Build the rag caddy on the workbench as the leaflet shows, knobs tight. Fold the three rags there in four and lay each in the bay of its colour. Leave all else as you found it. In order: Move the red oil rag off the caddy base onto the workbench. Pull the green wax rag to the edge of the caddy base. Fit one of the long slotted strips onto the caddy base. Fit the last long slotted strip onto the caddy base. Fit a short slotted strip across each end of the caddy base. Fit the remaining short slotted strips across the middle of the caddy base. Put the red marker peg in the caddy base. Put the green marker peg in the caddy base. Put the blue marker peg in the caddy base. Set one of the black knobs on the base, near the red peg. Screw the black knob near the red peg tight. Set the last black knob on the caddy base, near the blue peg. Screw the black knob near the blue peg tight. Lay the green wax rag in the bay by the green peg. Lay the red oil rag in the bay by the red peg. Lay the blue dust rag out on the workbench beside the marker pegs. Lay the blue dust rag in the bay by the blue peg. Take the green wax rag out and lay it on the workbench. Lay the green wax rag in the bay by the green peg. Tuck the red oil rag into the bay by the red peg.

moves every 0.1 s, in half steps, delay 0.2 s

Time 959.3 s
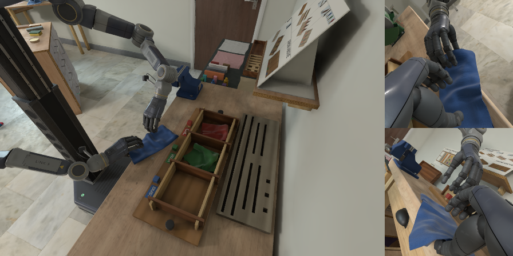C548 R436673378552571547552430548052t515513624i521580625m504580625r487580621l473583609e328625334 L457658401500600501550499586050t515486624i521421625m504421625r487420622l472418609e438595489

R496500499505502494500i500499500m500499500r500499500l500499500
R494500498507502493500m499500500r500498500l500498500
R494500498508502491500t500505500i500497500m500499500r500496500l500496500
R494500498507502493500t500502500i500498500m500498500r500499500l500499500
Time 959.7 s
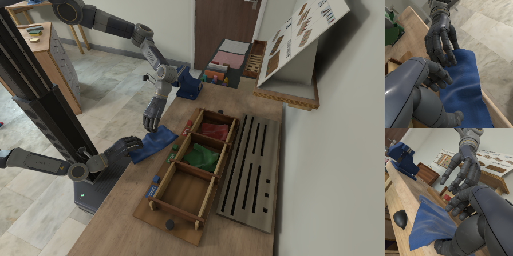C548 R436673378556567549551426544051t515514624i521580625m504580625r487579622l473581609e327626337 L457658401500600501550499586050t515486624i521421625m504421625r487420622l472418609e438595489

R496500499507502493500t500506500i500497500r500496500l500496500
R497500497508502491500t500501500m500497500r500501500l500501500
R497502500508502491500t500503500i500498500m500499500r500496500l500496500
R499500501505504491500t500499500m500497500r501500500l499500500
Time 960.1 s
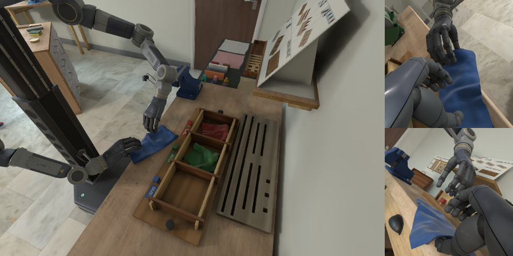C548 R436673377560561551546421539044t515518624i521577625m504578625r487576622l473577609e327628341 L457658401500600501550499586050t515486624i521421625m504421625r487420622l472418609e438595489

R501500501505504491500t500504500i500498500m500499500r500496500l500496500
R503502503507504493500t500501500m500498500r500501500l500501500
R502502504505502494500r500501500
R500500503503502497500t500499500
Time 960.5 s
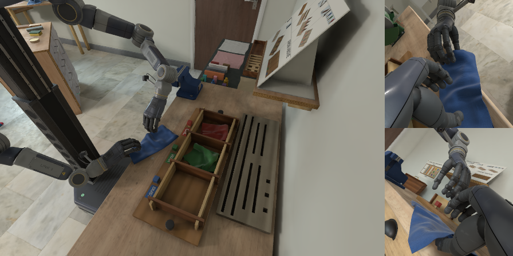C548 R436673377566554553542416534040t515520624i521575625m504576625r487573622l472575609e329630345 L457658401500600501550499586050t515486624i521421625m504421625r487420622l472418609e438595489

R499500501501502499500t500499500
hold
hold
hold
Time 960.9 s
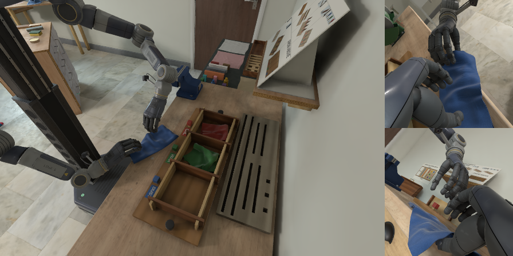C548 R437674378568551553541414531040t515520624i521574625m504575625r488575622l472577609e329630347 L457658401500600501550499586050t515486624i521421625m504421625r487420622l472418609e438595489

R497500500t500501500r500495500l500495500
R497502500t500506499i500497500m500499500r500494500l500494500
Rt500504500m500497500r500497500l500498500
R497500500t500504500i500495500m500495500r500495500l500495500
R496500499t500503500i500495500m500495500
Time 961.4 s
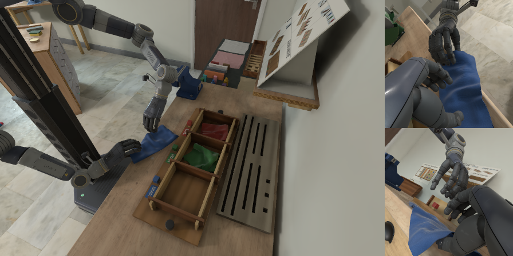C548 R437674378568551553540414532034t515523624i521572625m504573625r488570622l472572609e330630347 L457658401500600501550499586050t515486624i521421625m504421625r487420622l472418609e438595489

Rt500504500i500495500m500495500r500495500l500495500
R496500499t500504500i500495500m500495500r500496500l500496500
R496500499t500504500i500495500m500495500r500495500l500495500
R496500499t500504500i500495500m500495500r500496500l500495500
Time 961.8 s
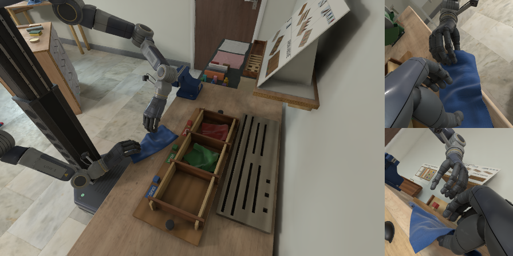C548 R436674377568551553540414532024t515527624i521566625m504567625r488564622l472567609e330630346 L457658401500600501550499586050t515486624i521421625m504421625r487420622l472418609e438595489

R496500499t500504500i500495500m500495500r500495500l500494500
Rt500504500i500494500m500495500r500496500
R497500500t500504500i500494500m500495500r500495500l501494500
R496502499t500504500i500494500m500495500r500495500l501494500
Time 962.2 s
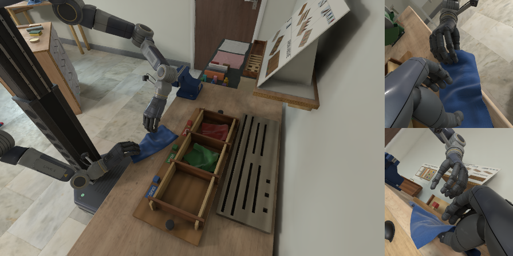C548 R436674377568551553541414532013t515532624i521559626m504560625r488558622l472560609e329630346 L457658401500600501550499586050t515486624i521421625m504421625r487420622l472418609e438595489

Rt500504500i500494500m500495500r500495500l500494500
R497500500t500505500i500494499m500495500r500495500l500494500
Rt500505500i500493499m500495500r500495500l500495500
Rt500505500m500495500r500495500
